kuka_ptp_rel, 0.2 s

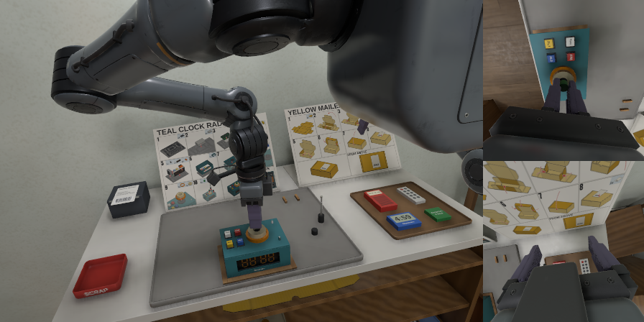R joints 8 -1 4 110 -3 -93 -1, 537 -260 214, 42 0 -91, 0 -100 0, 94. L joints 70 52 -107 127 -70 -29 56, 282 224 128, 0 0 -100, 96 -27 0, 17. Torso joints 679. Base. Camera -278 320 557, 90 -12 -42, -18 -98 -10

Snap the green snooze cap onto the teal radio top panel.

L: PTP_REL {A1 -0.47, A2 -0.02, A3 -0.18, A4 -0.53, A5 0.64, A6 -0.37, A7 -0.70}
L: GRIP(0.4)
